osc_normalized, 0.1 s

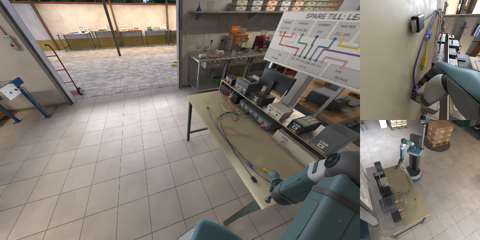R 578 -133 12, 44 -65 -63, 83 56 0, 6, tips 15 30 124, 16 57 125, 6 45 63. Base. Head 32 42. Camera 10 218 766, 63 40 -67, 54 -84 0

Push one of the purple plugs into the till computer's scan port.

[-0.001, 0.001, -0.005, -0.033, -0.022, 0.008, 1.00, 0.000, 0.000, 0.000, 0.000, 0.000, 0.000, 0.000, 0.000, 0.000, 0.000, 0.000, 0.000, 0.000, 0.000]
